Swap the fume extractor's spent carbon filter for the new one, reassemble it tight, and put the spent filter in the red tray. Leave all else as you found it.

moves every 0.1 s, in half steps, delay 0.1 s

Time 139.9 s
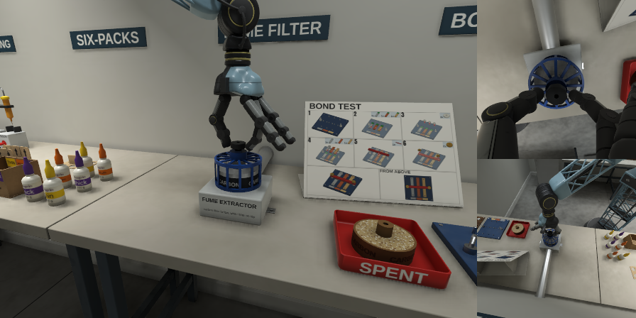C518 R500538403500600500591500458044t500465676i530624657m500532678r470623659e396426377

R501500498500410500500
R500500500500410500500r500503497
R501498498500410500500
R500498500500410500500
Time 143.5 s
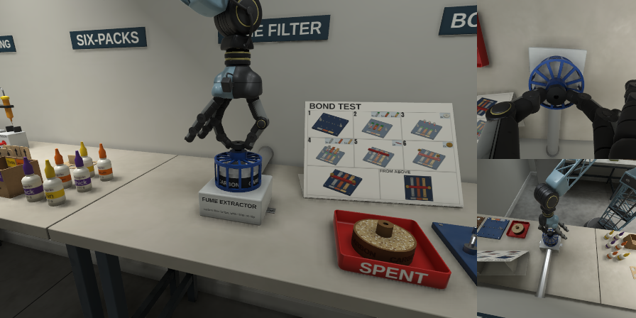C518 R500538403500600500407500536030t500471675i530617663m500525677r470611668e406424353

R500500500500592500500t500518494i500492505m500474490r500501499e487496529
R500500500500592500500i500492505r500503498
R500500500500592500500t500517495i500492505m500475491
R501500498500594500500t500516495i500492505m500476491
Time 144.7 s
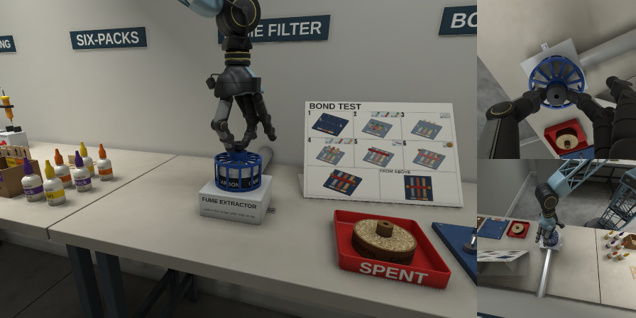C518 R500538403500600500575500567031t500472675i530594676m500526678r470605673e399424368

R499500497500592500500
R498502499500592500500
R499502497500592500500
R499500497499590502500t500513496m500479493
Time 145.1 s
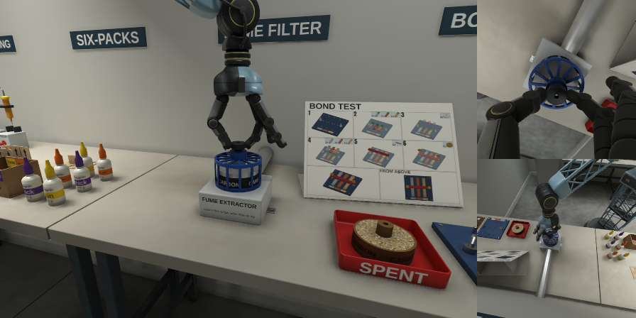C518 R500538403500600500600500506031t500472675i530594676m500526678r470605673e397425374

R499502497499590502500
R499502497500592500500
R499502497500592500500
R498502499500592500500
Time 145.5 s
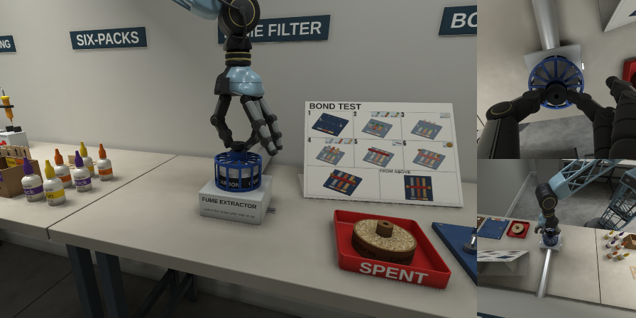C518 R500538403500600500582500443031t500472676i530594676m500526678r470605673e395427378

R498502499500590500500
R496502498500590500500
R498502499502592501500
R498502499502592501500m500480493e492516523
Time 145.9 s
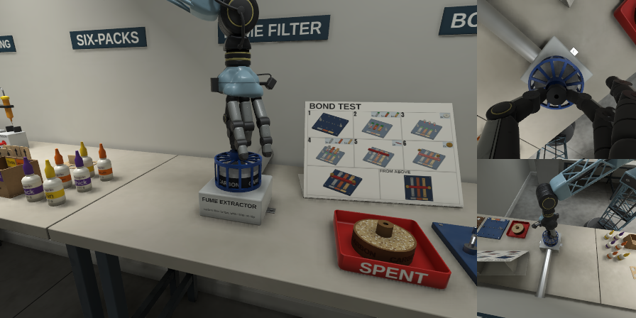C518 R500538403500600499530499405031t500472676i530594676m500526678r470605673e393428383

R498502499499592502500
R498502499499590502500
R498502499500590500500
R498502499500588500500e488516523
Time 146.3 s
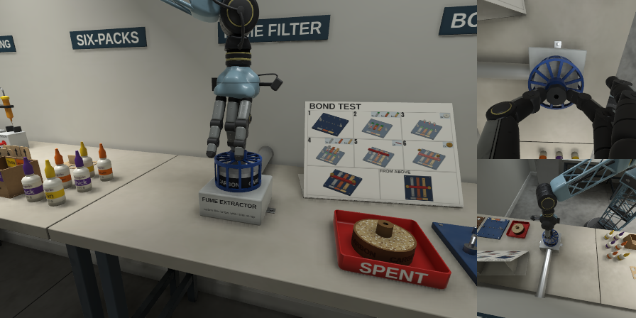C518 R500538402500600500464499407031t500471676i530594676m500525678r470605673e392432387

R498504499500588500500e484532537
R498504499500592500500e480550550
R497504501500592500500e478566556
R497504501500566500500e484554541
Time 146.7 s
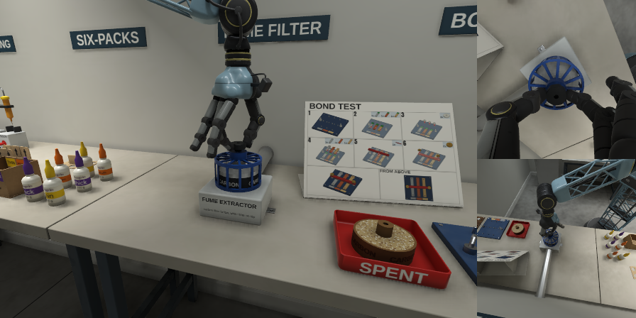C518 R500538402500600500414500448031t500471676i530594676m500525678r470605672e389438394

R497504501500530500500
hold
hold
R498504499500496500500t500513496m500482494
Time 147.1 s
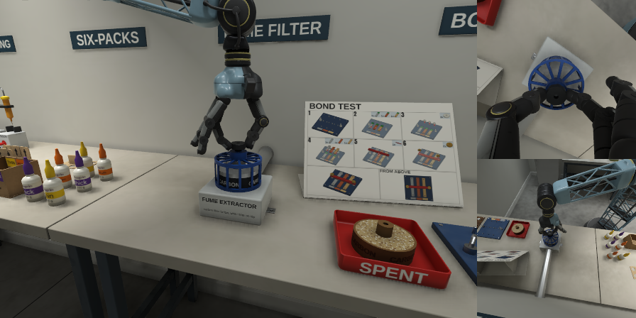C518 R500538402500600500403500477031t500471676i530594676m500525678r470605672e387444399

R498504499500494500500t500506499m500491498r500501499
Rt500499500m500500501r500501500
R499504502499492502500m500501500
R499504502499464502500t500499500r500502499
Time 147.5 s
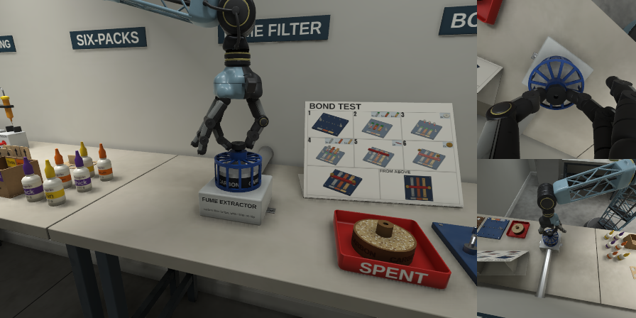C518 R500538402500600500403500475032t500470676i530594676m500526678r470603674e387444399

R500504500500432500500m500501500e510466476
R500498500500416500500t500498500i500502499m500502500e511450465
R501494498500412500500t500495500i500507497m500506500r500504497
R500498500500410500500t500494500i500518490r500510493
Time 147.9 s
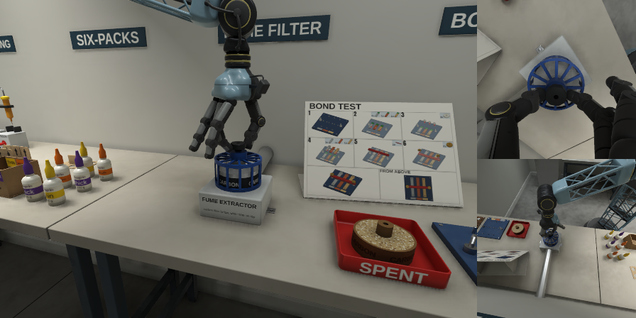C518 R500539402500600499421500439035t500469676i530594676m500527678r470605672e389439395

R499500502500410500500i500518490
R498498499500412500500t500499500i500516490r500511492
R500498500500412500500i500512492r500509493
R500500500500412500500i500510492r500507494
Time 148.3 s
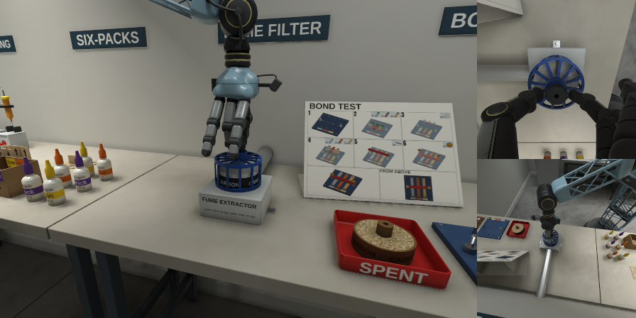C518 R500538402500600499474499403046t500464676i530613666m500532678r470615665e390435391

R500500500500412500500i500508494r500506495e504488486
R498498499500412500500i500505496r500505496
R500498500500410500500i500503498
R500498500500410500500
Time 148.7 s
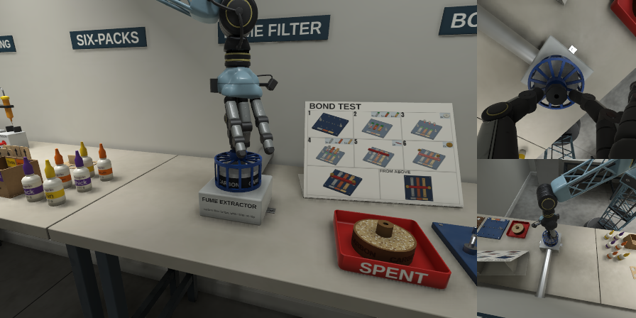C518 R500538402500600499538499407045t500464676i530624657m500533678r470622660e391432388

R498500499500412500500i500501499
R498498499500412500500e508490486
R501498498500412500500
R500500500500412500500
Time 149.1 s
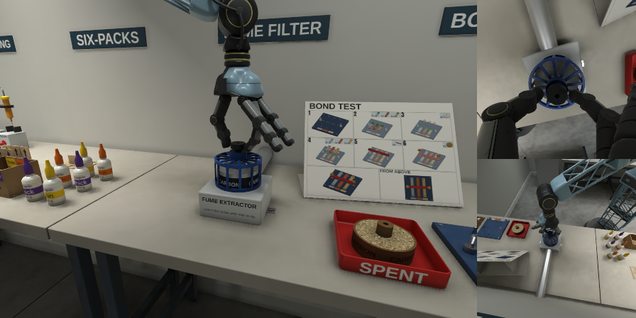C518 R500538402500600499586500449045t500465676i530624657m500533678r470625657e393429384

R500500500500410500500
R501500498500410500500
R500498500500438500500
R501498498500474500500
